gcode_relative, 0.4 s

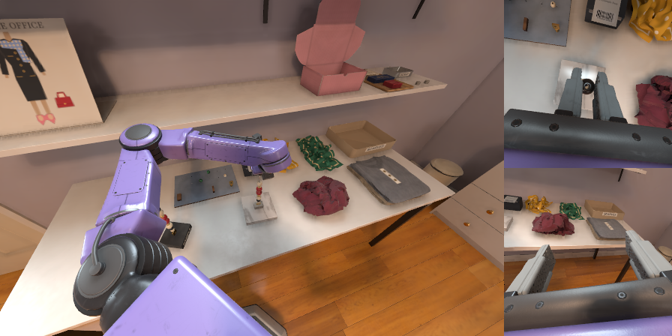R 317 -460 1159, 84 53 -12, 53 -76 38, 94. L 510 272 1075, 37 42 -83, 75 -66 0, 19. Head 34 45. Camera 118 46 1543, 59 40 -71, 56 -83 0

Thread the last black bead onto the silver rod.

T2 G91 G1 X0.2 Y0.2 Z-22.2 A0.0 B0.0 C0.0 S0.0
